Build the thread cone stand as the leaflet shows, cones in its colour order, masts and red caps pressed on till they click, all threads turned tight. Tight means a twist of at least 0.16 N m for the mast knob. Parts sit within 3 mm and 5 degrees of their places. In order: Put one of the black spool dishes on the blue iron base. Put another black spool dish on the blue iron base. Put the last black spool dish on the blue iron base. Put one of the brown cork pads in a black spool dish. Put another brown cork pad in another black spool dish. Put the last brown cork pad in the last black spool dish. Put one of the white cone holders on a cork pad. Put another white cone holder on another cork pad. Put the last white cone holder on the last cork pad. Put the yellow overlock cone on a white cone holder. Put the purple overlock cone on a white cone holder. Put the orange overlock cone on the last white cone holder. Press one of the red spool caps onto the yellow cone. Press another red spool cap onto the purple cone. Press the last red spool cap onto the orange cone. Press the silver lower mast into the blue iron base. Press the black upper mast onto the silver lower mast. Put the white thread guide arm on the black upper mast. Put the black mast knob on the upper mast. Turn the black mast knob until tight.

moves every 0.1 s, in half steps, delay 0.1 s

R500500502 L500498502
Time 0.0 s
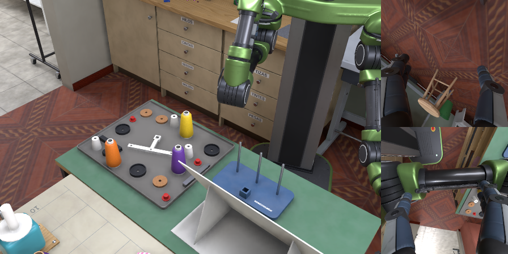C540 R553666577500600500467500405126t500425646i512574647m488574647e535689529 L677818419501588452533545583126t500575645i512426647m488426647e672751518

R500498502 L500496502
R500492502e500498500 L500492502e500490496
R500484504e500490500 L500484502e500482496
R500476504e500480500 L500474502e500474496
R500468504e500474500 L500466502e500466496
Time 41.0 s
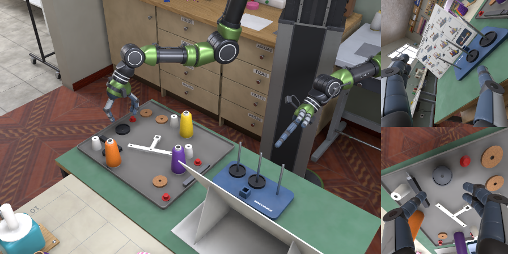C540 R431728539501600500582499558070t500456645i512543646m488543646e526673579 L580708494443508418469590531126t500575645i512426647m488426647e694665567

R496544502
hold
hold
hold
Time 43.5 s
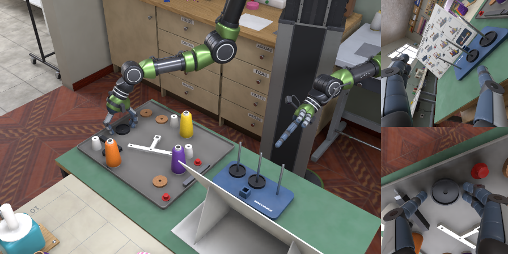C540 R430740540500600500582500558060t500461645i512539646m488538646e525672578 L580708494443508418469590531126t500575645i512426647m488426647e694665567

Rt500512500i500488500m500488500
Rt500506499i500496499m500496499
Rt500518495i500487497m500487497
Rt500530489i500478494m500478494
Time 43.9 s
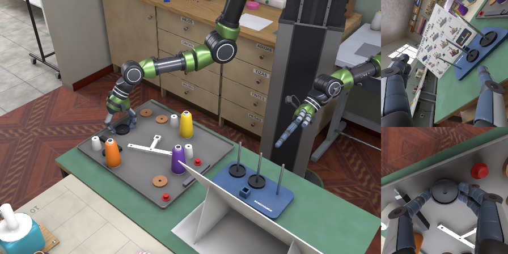C540 R430740540500600500582500558051t500466645i512535646m488534646e525672578 L580708494443508418469590531126t500575645i512426647m488426647e694665567

Rt500532488i500475493m500475493
R502492500t500532489i500473493m500473493
R504478500t500531489
R515456492498496502500
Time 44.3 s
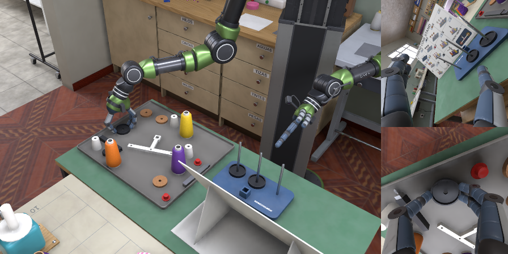C540 R430739539501600500582499558050t500468644i512535646m488534646e525673578 L580708494443508418469590531126t500575645i512426647m488426647e694665567

R532438482498488502500
R566434462500476500500
R598440445500462500500
R623448432500452500500
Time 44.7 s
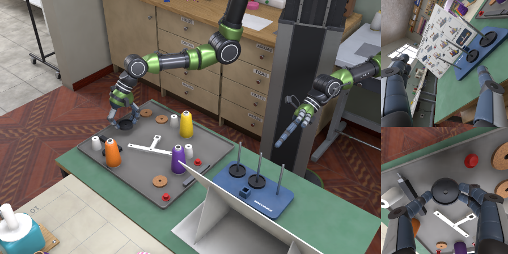C540 R438729534500600500575500566050t500468644i512535646m488534646e532674579 L580708494443508418469590531126t500575645i512426647m488426647e694665567

R634452425500444500500
R640454422500440498500
R640454420500438498500
R640454420500436498500
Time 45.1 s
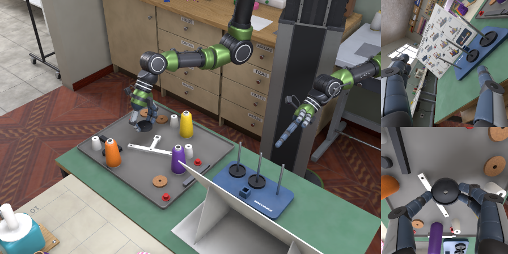C540 R463721520499600500546500589050t500468644i512535646m488534646e542676582 L580708494443508418469590531126t500575645i512426647m488426647e694665567

R640454420500436498500
R640454420500434498500
R640456420500432498500
R640456420498430498500
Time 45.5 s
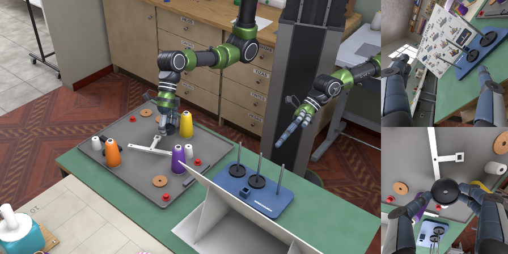C540 R486713506499600501510499599050t500468644i512535646m488534646e547676584 L580708494443508418469590531126t500575645i512426647m488426647e694665567

R640456420498430498500
R640454420500430498500
R640454420500430498500
R640454420500430498500
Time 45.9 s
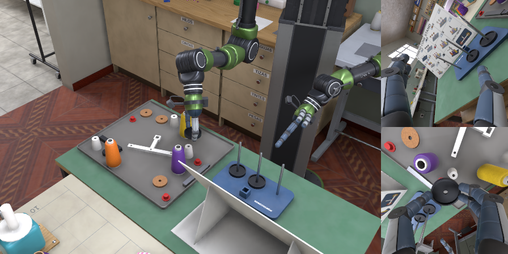C540 R508706493498600500471499596050t500468644i512535646m488534646e546676582 L580708494443508418469590531126t500575645i512426647m488426647e694665567

R640454420500430496500
R640454420500430498500
R642454420500432498500
R642454418500434498500
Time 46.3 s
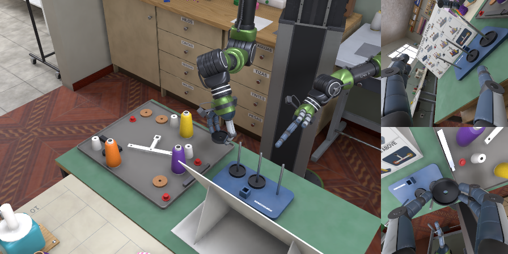C540 R528700481499600500441499581050t500468644i512535646m488534646e544675572 L580708494443508418469590531126t500575645i512426647m488426647e694665567

R642454418500436498500
R640454418500438498500
R640456420500442498500
R632464425500446498500
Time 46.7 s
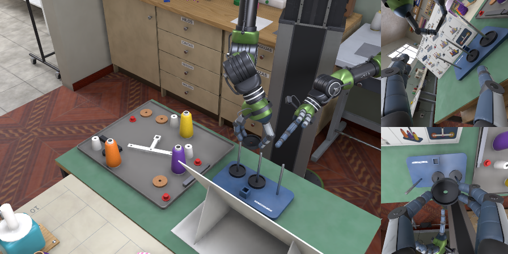C540 R554692466499600500414499552050t500468644i512535646m488534646e546671556 L580708494443508418469590531126t500575645i512426647m488426647e694665567

R621480432500452498500
R591518450500464498500
R561552467500476498500
R529566487
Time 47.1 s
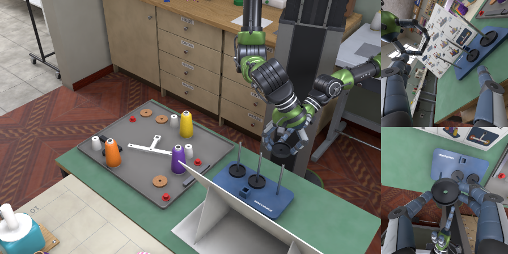C540 R568695457499600501406499533050t500468644i512535646m488534646e550666545 L580708494443508418469590531126t500575645i512426647m488426647e694665567

R509556495
R502534502
hold
R500504502
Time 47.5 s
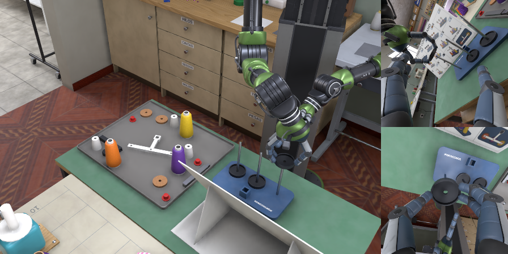C540 R569701457499600500405499532050t500468644i512535646m488534646e550667546 L580708494443508418469590531126t500575645i512426647m488426647e694665567

hold
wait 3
R498498504
R496498504
hold
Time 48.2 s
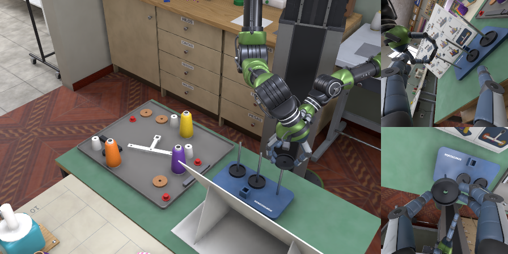C540 R569701457499600500405499533050t500468644i512535646m488534646e550667546 L580708494443508418469590531126t500575645i512426647m488426647e694665567

hold
hold
R500502504t500528492i500475494m500475494
R500506504t500521495i500480496m500480496
R500514504t500517496i500483497m500483497
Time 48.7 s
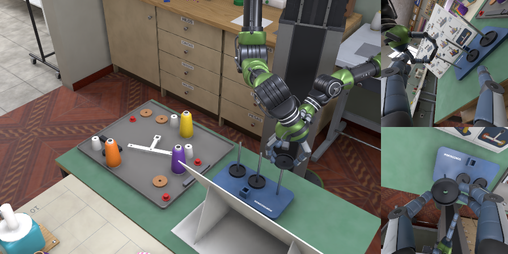C540 R569702457500600500405500533050t500467645i512534646m488534646e550667546 L580708494443508418469590531126t500575645i512426647m488426647e694665567

R500522504t500515497i500486497m500486497
R500532504t500513498i500488498m500488498
R500542502502500500500t500512498i500489498m500489498
R500548500508500497500t500511498
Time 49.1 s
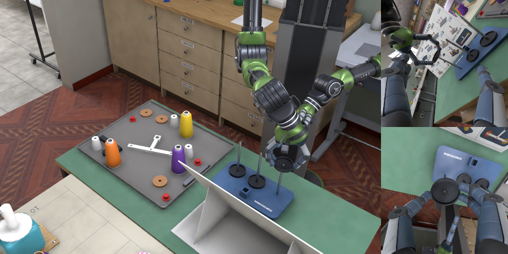C540 R569706457499600500405499533051t500466645i512535646m488534646e550667547 L580708494443508418469590531126t500575645i512426647m488426647e694665567

R500554500516500496500t500510498i500490498m500490498
R500554498526500495500i500491499
R500554496534500496500t500509499m500491499
R500552496538500496500
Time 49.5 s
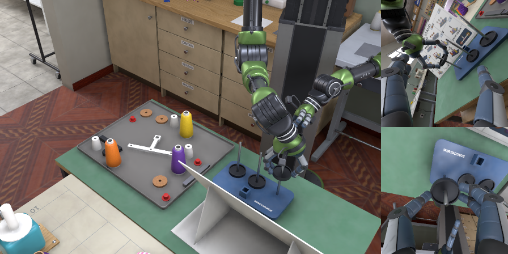C540 R569717457502599516405497532052t500466645i512535646m488534646e550665542 L580708494443508418469590531126t500575645i512426647m488426647e694665567

R500552496536500494500
R500560500528500495500
R500568502520500496500
R500574504i500491499
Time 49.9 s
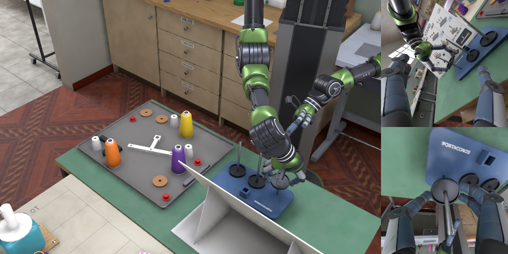C540 R569725456504595530405494532052t500466645i512535646m488534647e549657530 L580708494443508418469590531126t500575645i512426647m488426647e694665567

R500572504
R500558504
R500540504
hold
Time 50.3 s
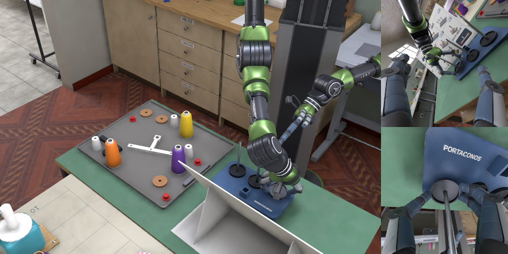C540 R568735456505594532405494531052t500466645i512535646m488534647e549654526 L580708494443508418469590531126t500575645i512426647m488426647e694665567

hold
hold
hold
hold
R500502504500498500500t500504499i500496499m500496499
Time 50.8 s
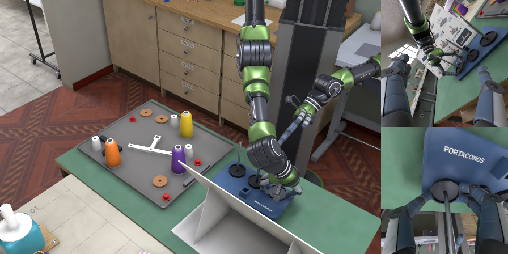C540 R569736456505595532405494531052t500466645i512535646m488535647e549653526 L580708494443508418469590531126t500575645i512426647m488426647e694665567

R500502504500496500500t500499500i500499500m500499500
R500500504t500498500i500501500m500502500
R500496504t500497500i500503500m500503500
R500486502500500502500t500496500i500504500m500504500
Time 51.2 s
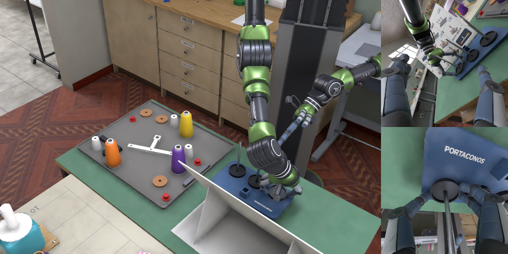C540 R569736457505595532405495530056t500464645i512537646m488537647e549653525 L580708494443508418469590531126t500575645i512426647m488426647e694665567

R500470502500504502500m500503500
R500442502t500497500i500501500
R500416504
R498396502
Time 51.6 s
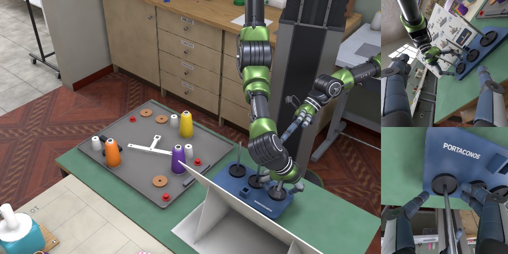C540 R569727456505595532405494532062t500460645i512539646m488539647e549656529 L580708494443508418469590531126t500575645i512426647m488426647e694665567

R498386502
R498384502
R500390502
R500410502
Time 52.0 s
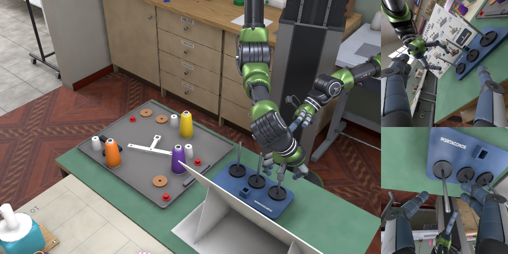C540 R569710456505595532405494532062t500460645i512539646m488539647e549658531 L580708494443508418469590531126t500575645i512426647m488426647e694665567

R500432502
R500460502
hold
hold
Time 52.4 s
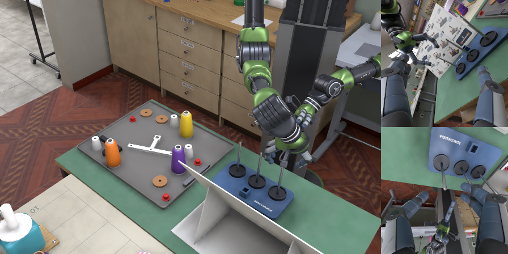C540 R569702456504595532405494532062t500460645i512539646m488539647e549657530 L580708494443508418469590531126t500575645i512426647m488426647e694665567

hold
R498498504
hold
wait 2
Rt500498501i500502501m500502500
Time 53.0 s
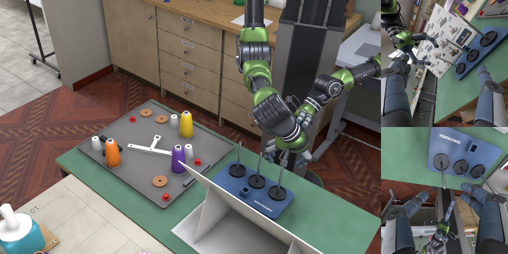C540 R569702457505595532405494532063t500460645i512539646m488539647e549657530 L580708494443508418469590531126t500575645i512426647m488426647e694665567

Rt500489503i500510503m500510502
Rt500478503i500518503m500519502
Rt500472500i500528500m500528500
Rt500476498i500526498m500526498
Rt500485497i500517497
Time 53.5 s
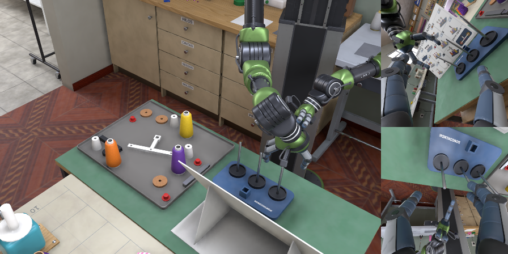C540 R569702457505595532405494532109t500436648i512562649m488562649e549657530 L580708494443508418469590531126t500575645i512426647m488426647e694665567

hold
hold
hold
R494488499500502500500t500508500i500492500m500492500 L494496503502500498500
R482480498498506500500t500512500i500488500m500488500 L488494501506502495500
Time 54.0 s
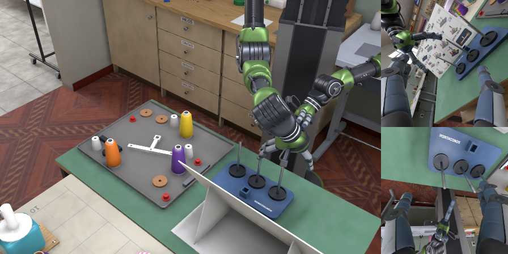C540 R569702457505595532405494532126t500426645i512573647m488574647e549657530 L580708494443508418469590531126t500575645i512426647m488426647e694665567

R450478500496516502500t500512500i500489500 L475484507511506491500
R412484508492528505500t500511499i500490499m500490499 L463476512517510488500
R373498518491540509500t500511500i500489500m500490500 L453468525521518486500
R350510525489548509500t500511500i500489500m500489500 L449466534521522488500
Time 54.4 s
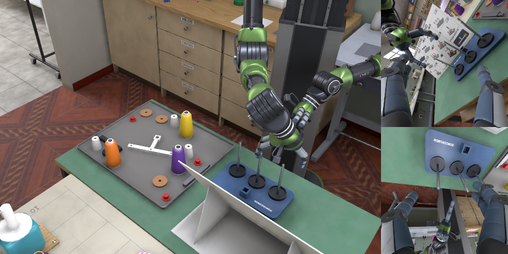C540 R557699457506596529411493544097t500443645i512557647m488557647e545659534 L575705495440518422476589539126t500575645i512426647m488426647e691666566

R338516530487554511500t500512500i500488500m500489500 L456470537519522490500
R336520530487556511500t500512496i500489496m500489498 L465474532513518492500
R336520530487558513500t500512492i500489492m500489494 L480484520508512495500
R338520530487558513500t500506494i500494495m500489490 L491492511
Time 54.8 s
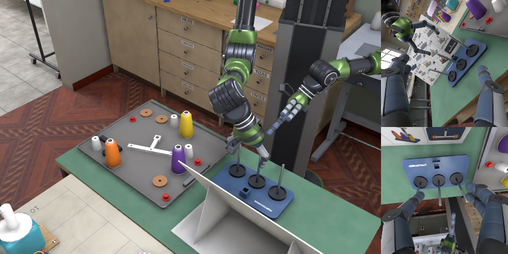C540 R534702461508598521426492567072t500456644i512544645m488545646e537665544 L569701500434528430485586549126t500575645i512426647m488426647e688668564

R338520530485558514500t500505493i500495493m500494493
R338522530485556514500t500501500i500499500m500500501
R336522530485556514500t500504499i500496499m500499502
R336522530487556511500t500501500i500499500m500499499
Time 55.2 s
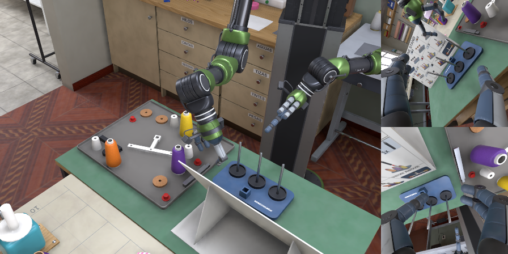C540 R507705465507599511452494588060t500462638i512538639m488539640e531667552 L568701501433529432486586550126t500575645i512426647m488426647e688668564

R340524530487554511500t500504499i500497499m500496497
R348530527487552511500t500505498i500496499m500495497
R378556522491542511500t500506498i500496499
R411586516493530509500m500497499
